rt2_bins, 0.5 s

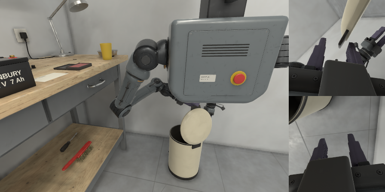R 497 -201 387, -8 10 -99, 99 -14 -9, 45. L 313 -41 619, -9 -89 -45, 78 22 -59, 45. Base. Camera -579 200 1052, 92 9 -39, 9 -100 -3

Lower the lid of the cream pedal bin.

0 130 126 128 128 128 128 134 165 149 105 114 146 154 134 128 128 128
